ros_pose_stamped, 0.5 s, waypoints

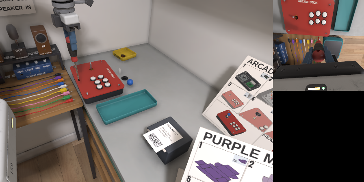R 410 300 265, 0 1 -100, 17 -99 -1, 31. Base. Camera 319 -346 554, 40 66 -63, 88 -48 6
pose: {position: {x: 0.4103, y: 0.3003, z: 0.2652}, orientation: {x: -0.996, y: -0.084, z: -0.003, w: 0.003}}
gripper: {position: 0.0310}
base: {forward: 0.0000, left: 0.0000, turn_left: 0.000}

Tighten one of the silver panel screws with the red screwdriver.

pose: {position: {x: 0.4260, y: 0.2509, z: 0.2666}, orientation: {x: -0.984, y: -0.176, z: -0.003, w: 0.001}}
gripper: {position: 0.0216}
base: {forward: -0.0002, left: 0.0000, turn_left: 0.000}
